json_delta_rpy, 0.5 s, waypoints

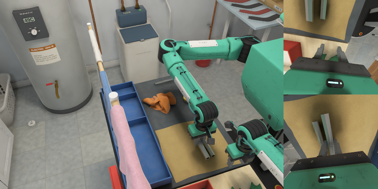R 459 44 36, 0 -1 -100, 100 0 0, 21. L 380 197 74, 0 -1 -100, -100 1 0, 45. Base. Camera 831 517 923, -17 -68 -71, -95 29 -5

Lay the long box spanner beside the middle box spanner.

{"right": {"position": {"x": -0.5, "y": -2.4, "z": -0.4}, "grip": 0.14}, "left": {"position": {"x": 0.0, "y": -0.2, "z": 0.1}, "rotation": {"roll": 0.1, "pitch": 0.0, "yaw": 0.0}}, "base": {"forward": 0.2, "left": -0.2, "turn_left": 0.0}}
